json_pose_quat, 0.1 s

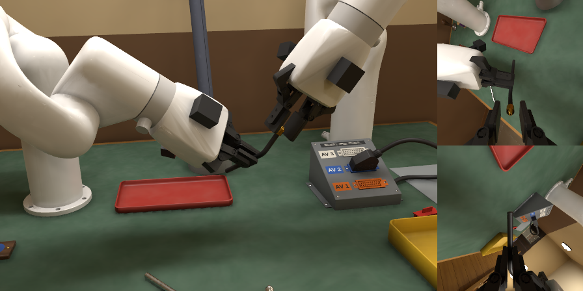R 286 -38 961, 5 81 -59, -66 47 59, 7. L 320 24 1019, -15 -53 -83, -17 85 -51, 29. Camera 891 -279 1214, -89 30 -35, 33 95 -2
{"right": {"position": [0.286, -0.038, 0.961], "rotation": [0.180, -0.301, 0.839, 0.417], "gripper": 0.007}, "left": {"position": [0.320, 0.024, 1.019], "rotation": [0.097, 0.061, -0.956, 0.271], "gripper": 0.029}}

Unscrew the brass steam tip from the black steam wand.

{"right": {"gripper": 0.000}, "left": {"gripper": 0.001}}
